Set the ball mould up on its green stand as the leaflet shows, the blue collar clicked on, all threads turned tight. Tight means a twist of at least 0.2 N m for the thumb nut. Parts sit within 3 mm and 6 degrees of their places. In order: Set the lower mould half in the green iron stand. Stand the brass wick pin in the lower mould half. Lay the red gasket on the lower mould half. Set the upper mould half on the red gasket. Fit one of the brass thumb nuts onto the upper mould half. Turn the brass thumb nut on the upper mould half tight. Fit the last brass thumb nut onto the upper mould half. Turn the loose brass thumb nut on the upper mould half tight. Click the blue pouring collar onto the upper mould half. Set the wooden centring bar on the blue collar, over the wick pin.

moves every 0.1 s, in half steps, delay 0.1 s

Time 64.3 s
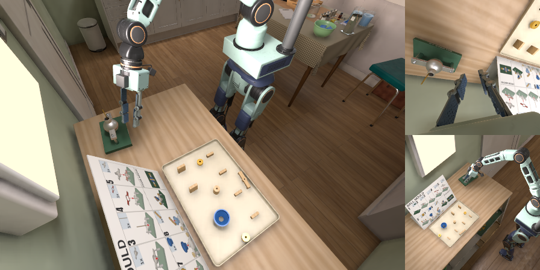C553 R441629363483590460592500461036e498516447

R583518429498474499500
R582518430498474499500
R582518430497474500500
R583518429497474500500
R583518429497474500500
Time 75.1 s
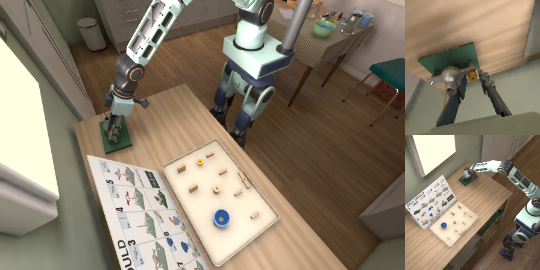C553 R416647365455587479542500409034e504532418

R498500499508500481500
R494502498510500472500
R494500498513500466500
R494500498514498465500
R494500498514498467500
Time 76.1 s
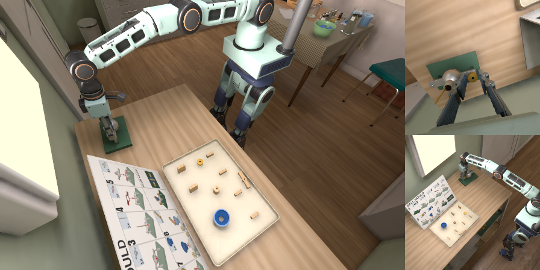C553 R414647364494600496541499409034e488564420

hold
hold
hold
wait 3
R498500499
hold
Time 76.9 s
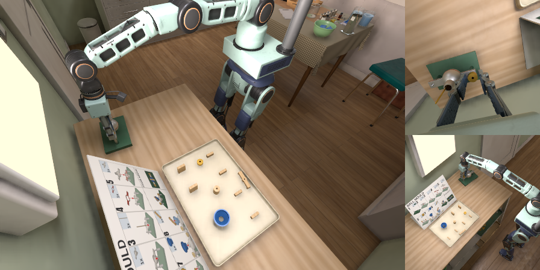C553 R414647364493600495541498409034e488564420

hold
hold
R500498500
R500498500500496500500
R500498500502472501500
R500500500503446503500
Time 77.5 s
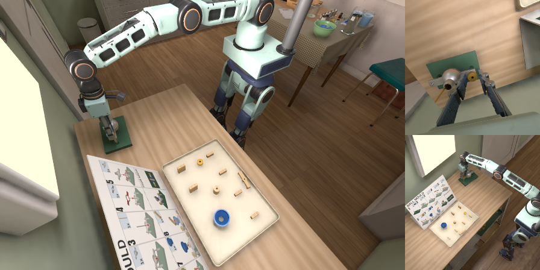C553 R414646364493600495545499411034e488564420

R500500500505432504500
R500500500505436504500
R500500500502460501500
R500500500500486500466
R500500500501502498500
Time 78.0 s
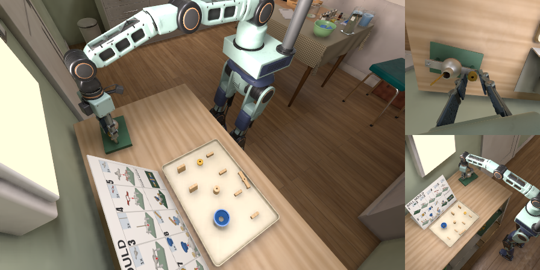C553 R414646364494600495581502441034e488565420

R500500500500514500500
R497502500498550499500
R499502502495586496500
R500502500494604495500
R500502500494608495500
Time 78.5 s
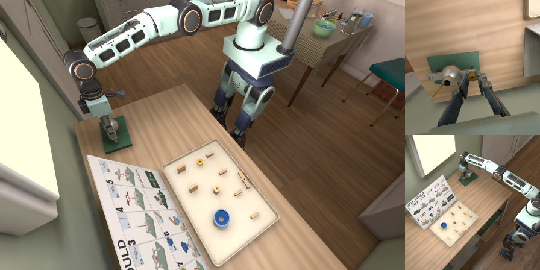C553 R414646364493600496547500412023e488566420

R498500499492606494500
R498500499491606495500
R498500499491608495500
R498500499491608495500
R498500499491606495500
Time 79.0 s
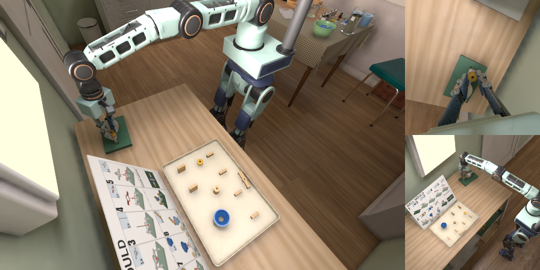C553 R414646364494600497451495413023e489567418

R500500497490606497500
R500500497490608497500
R498500496491608495500
R497500497493606496500
R497500497493606496500
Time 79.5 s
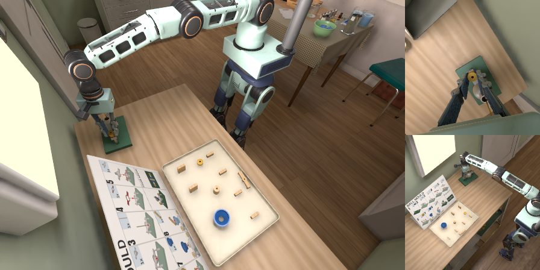C553 R414646364494600496400494494023e489566418

R497500497493606496500
R497500497494598495500
R497498497497562497500
R497498497497524500500
hold
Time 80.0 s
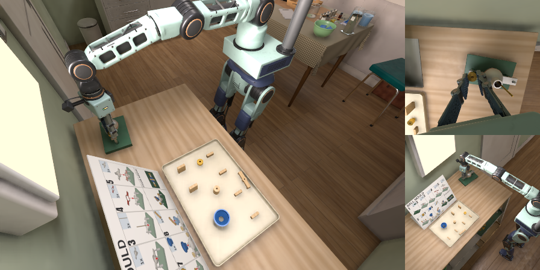C553 R414646364494600496424498565023e490566417

hold
R495498496500496500510
R495498496500484500509
R498498499502446504500
R500500503503410505500
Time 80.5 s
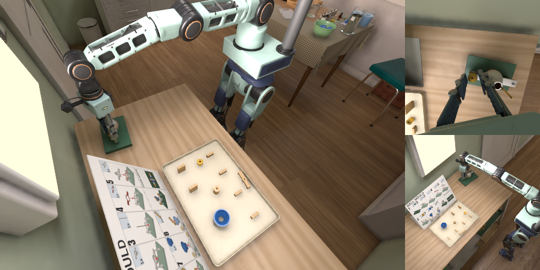C553 R414646364494600496419498558032e489568417

R501498498506392505500
R497500500506388505500
R500500500506388505500
R502500501506388505500
R500500500506388505500
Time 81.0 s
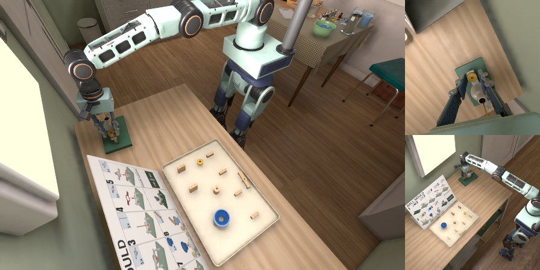C553 R414646364494600496407493463032e489566418

R497500500506388505500
R500500500506388505500
R500500500506388505500
R500500500506388505500
R500502500506390505500
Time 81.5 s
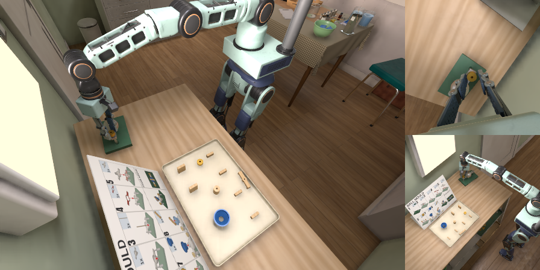C553 R414646364494600496486495401032e488567419

R502502501506390505500
R502500501506390505500
R500498500505388507500
R500500500505390507500
R500500500508388506500
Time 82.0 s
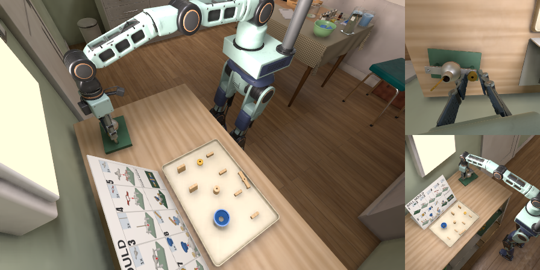C553 R414646364494600495578502437032e488566420

R500500500508388506500
R500500500506388505500
R499498502506390505500
R500500500506388505500
R500500497506390505500
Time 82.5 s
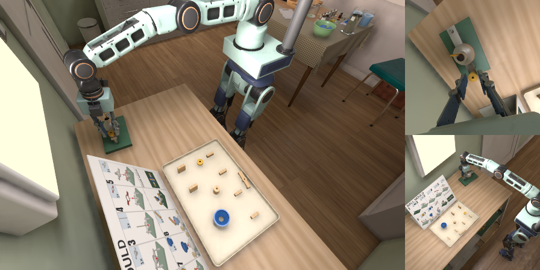C553 R414646364494600496593507536032e487565421

R500500500506390505500
R500502500506388505500
R499500502506388505500
R500500500506388505500
R500500500505388507500
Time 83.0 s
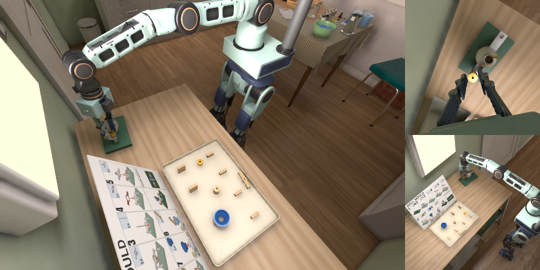C553 R414646364494600496517505598032e486567422

R500500500505396507500
R500498500505434504500
hold
hold
hold
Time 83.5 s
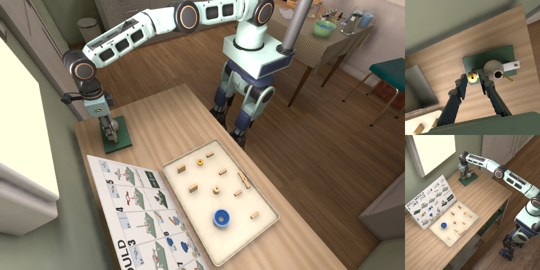C553 R414646364494600496457501590032e486567422

R500500500500504500468
R500500500498514499500
R500500500497552497500
R500500500495590496500
R500500500494608495500
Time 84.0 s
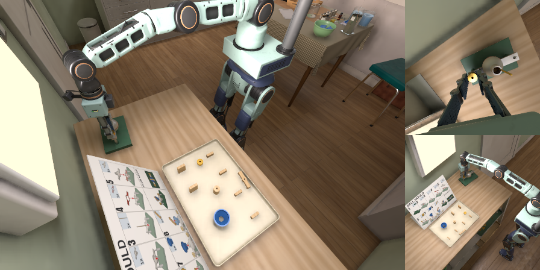C553 R414646364494600496483503599025e486567422

R500500500492610494500
R501500498491610495500
R500500497491612495500
R500500497491612495500
R500500497491610495500
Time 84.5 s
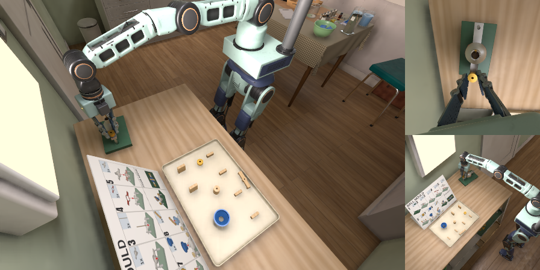C553 R414646364494600497576507565025e487567421

R498500496493612496500
R498500496493612496500
R498500496493612496500
R498500496493612496500
R495500496493612496500
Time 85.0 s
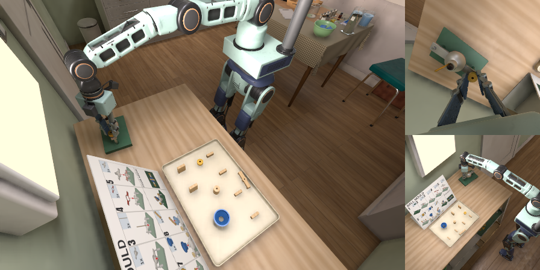C553 R414646365494600496594504467025e487565420

R495500496491612495500
R495500496491612495500
R495500496493612496500
R495500496493612496500
R494500498491612495500
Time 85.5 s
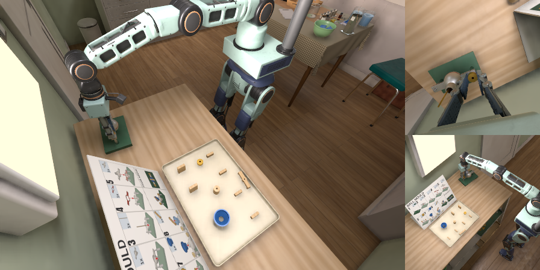C553 R415646364493600497519498402025e489565419

R496500499491612495500
R496500499491610495500
R496500499491610495500
R496500499490612497500
R496500499491612498500
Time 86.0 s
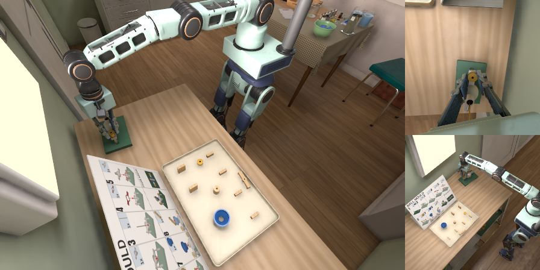C553 R414646364495600496426494433025e489568418

R496500499493612496500
R497500500493610496500
R497500500493612496500
R497500500495612496500
R498500499495604496500
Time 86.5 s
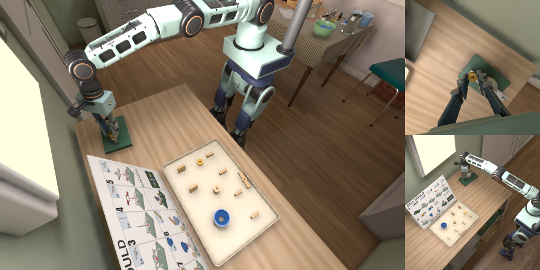C553 R414646364494600495405496531025e490565417

R498500499497566497500
R498500499498524499500
hold
hold
R498500499500494500510
R498500499500484500508
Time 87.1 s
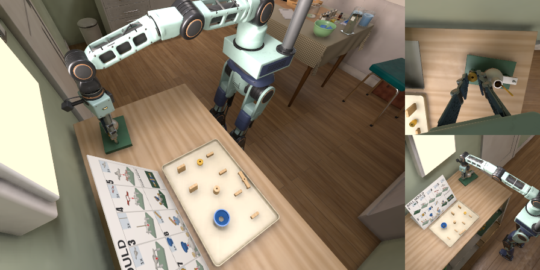C553 R414646364494600496425498566025e490566417

R498500499503448503500
R500502500505410504500
R500500500506392505500
R500500500506388505500
R500500500506388505500
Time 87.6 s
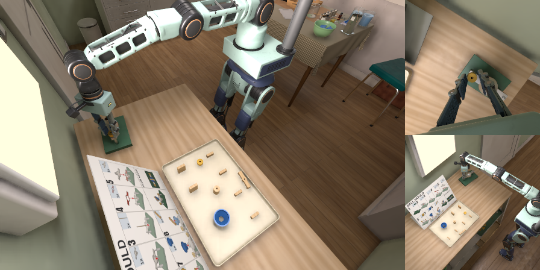C553 R414646364494600496401495514033e489567417

R500500500506390505500
R500500500506388505500
R502500501506388505500
R500500503506388505500
R500498500506388505500
